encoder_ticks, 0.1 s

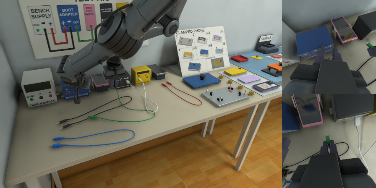R joints 13 11 -41 83 -48 -87 146, 400 -98 71, 13 -23 -97, -86 -51 0, 11. L joints 41 6 -66 38 -36 12 3, 546 -63 82, 19 -77 -61, -98 -8 -20, 29. Torso joints 622. Base. Camera 173 738 543, 8 -85 -52, -99 -10 1
2201,2175,1579,2989,1504,1056,3714,11,2520,2120,1299,2480,1637,2188,2082,29,622,0,0,2048

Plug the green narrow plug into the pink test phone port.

2280,2167,1474,2905,1567,1071,3731,0,2533,2121,1298,2467,1631,2204,2077,29,622,0,0,2048
